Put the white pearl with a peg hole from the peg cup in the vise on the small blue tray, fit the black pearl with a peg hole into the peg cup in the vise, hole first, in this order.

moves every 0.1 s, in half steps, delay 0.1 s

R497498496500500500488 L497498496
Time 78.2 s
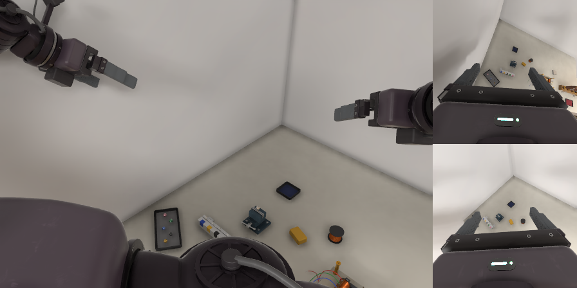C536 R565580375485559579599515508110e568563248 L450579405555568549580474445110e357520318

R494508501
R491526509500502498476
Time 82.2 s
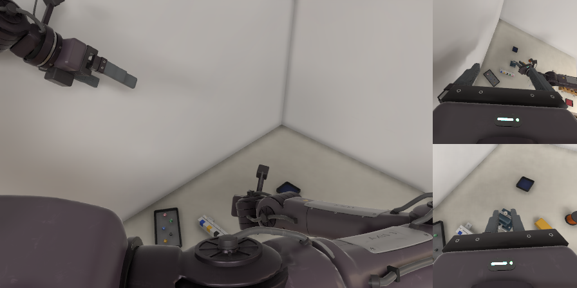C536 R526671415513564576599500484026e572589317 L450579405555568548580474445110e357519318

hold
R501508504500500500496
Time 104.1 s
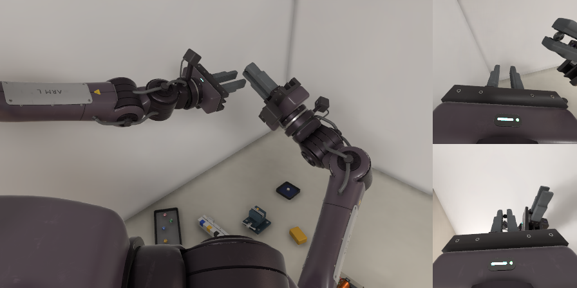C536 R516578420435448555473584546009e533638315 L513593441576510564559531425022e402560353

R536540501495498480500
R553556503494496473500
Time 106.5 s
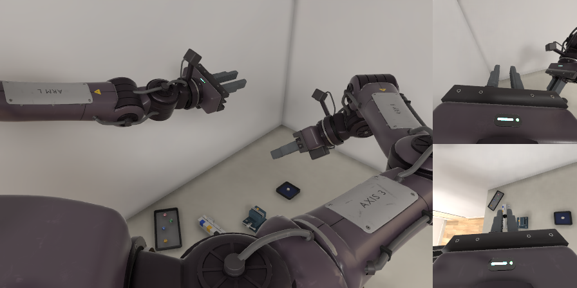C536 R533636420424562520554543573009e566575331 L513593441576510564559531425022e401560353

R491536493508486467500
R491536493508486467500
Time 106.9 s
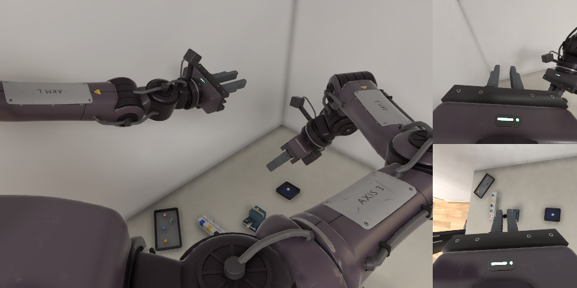C536 R532644419441579516554524581009e565574332 L513593441576510564559531425022e401560353

R491536491510486466500
R491536491508486467500e492510515
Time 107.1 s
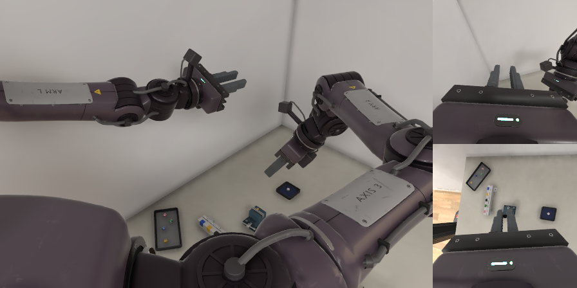C536 R531648419450585516551514585009e565573332 L513593441576510564559531425022e401560353

R491536493508486469500
R491536493508486469500
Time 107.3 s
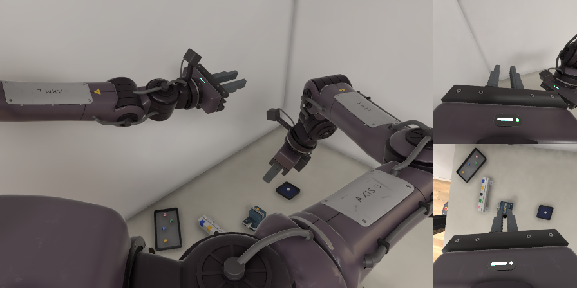C536 R530653418461591516548505588009e565574333 L513593441576510564559531425022e402560353

R493536493508484467500
R493536495508484467500
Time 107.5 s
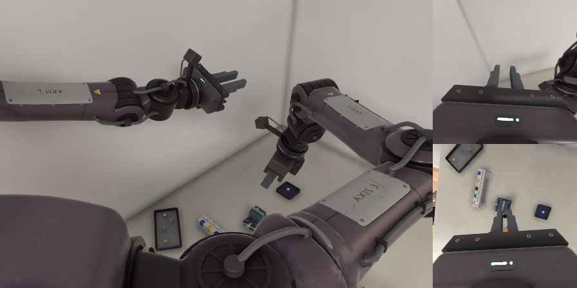C536 R530657418471594517543497590009e564575334 L513593441576510564559531425022e402560353

R491536495508486467500
R493536493508486469500
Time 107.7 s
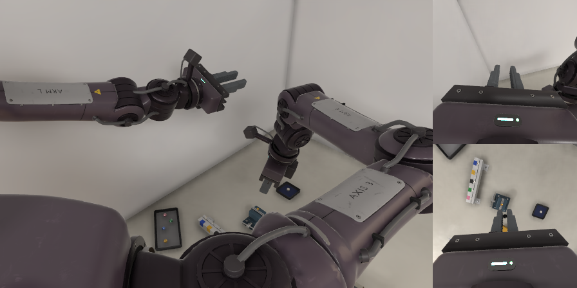C536 R529661417482597518536489593009e563575335 L513593441576510564559531425022e402560353

R493536493508488471500
R495536495507490477500
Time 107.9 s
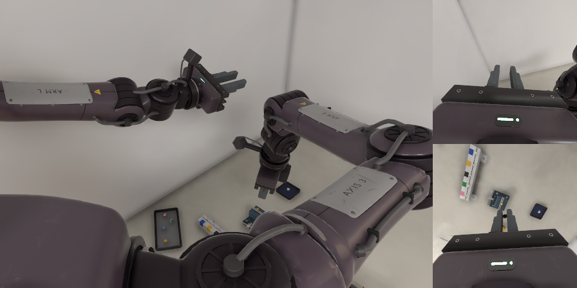C536 R528666417493598520529483594009e561576337 L513593441576510564559531425022e402560353

R496536497504492485500
R497532496
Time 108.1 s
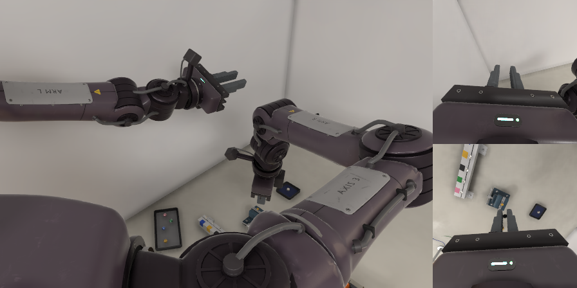C536 R528670417501597523524478595009e560577339 L513593441576510564559531425022e402560353

R497526496502500498500
R499512496
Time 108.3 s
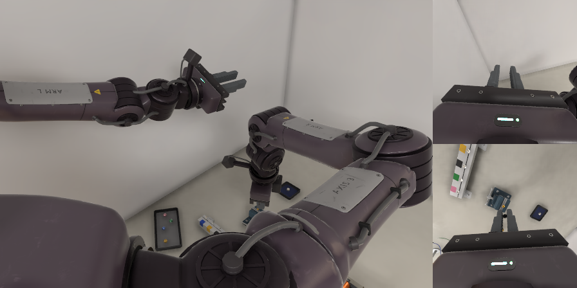C536 R528674416503597523522477595009e559578340 L513593441576510564559531425022e402560353

hold
R498496498
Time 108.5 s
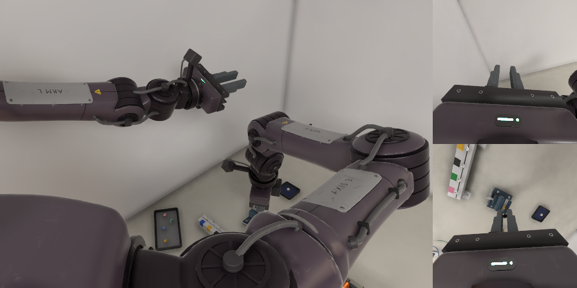C536 R528676416504597524522476595009e559579340 L513593441576510564559531425022e402560353

hold
hold
R494498499
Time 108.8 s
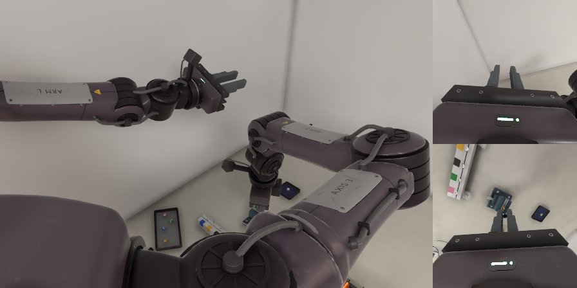C536 R528676416504597524522476595009e558579340 L513593441576510564559531425022e402560353

R490500501
R488500502
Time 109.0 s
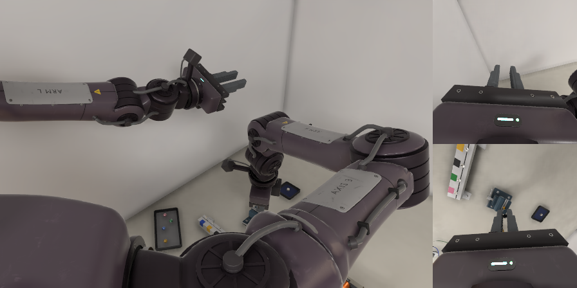C536 R527676417504597524522476595009e558579340 L513593441576510564559531425022e402560353

R484500502500502500500
R486500502
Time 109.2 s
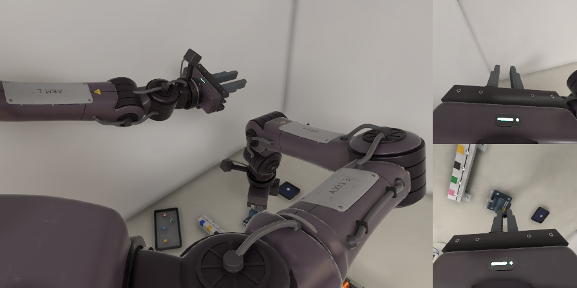C536 R526676417504597524522476595009e557579341 L513593441576510564559531425022e402560353

R490500501
R494500501500502500500
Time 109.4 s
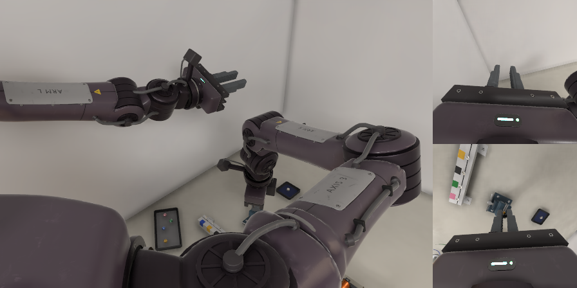C536 R525677418504597523523476594009e556579342 L513593441576510564559531425022e402560353

R496502499500504500500
R497504496
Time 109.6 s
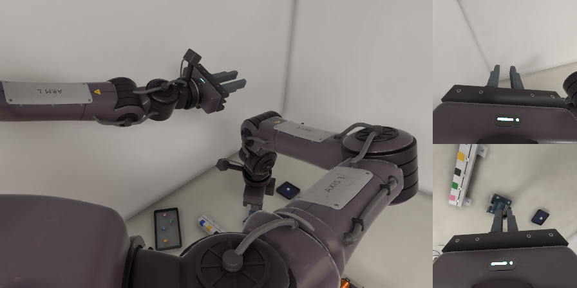C536 R524677418504597523523476594009e556579342 L513593441576510564559531425022e402560353

R499504496500496500500
hold
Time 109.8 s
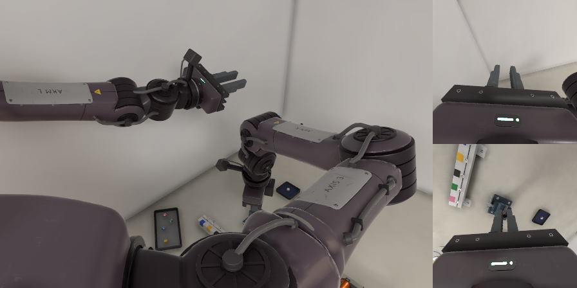C536 R524677418505597523524476594009e556580343 L513593441576510564559531425022e402560353

hold
hold
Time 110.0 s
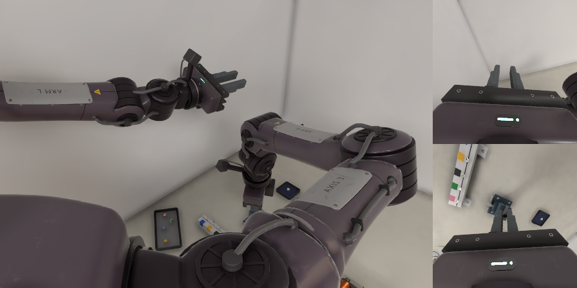C536 R524677418504597524522476595009e556580342 L513593441576510564559531425022e402560353

R499500496500498498500
R499500496500496498500
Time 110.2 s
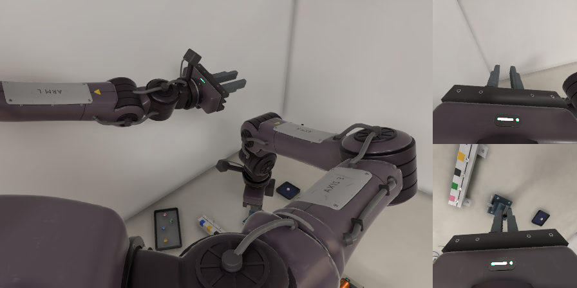C536 R524678418504597524522476595009e556580342 L513593441576510564559531425022e402560353

R499500496500494500500
R502500498500494500500
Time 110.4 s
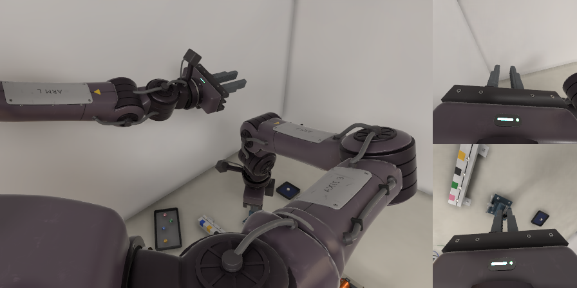C536 R524678418504597524520476595009e556580342 L513593441576510564559531425022e402560353

R502500498500500500500
R501500496500504500500
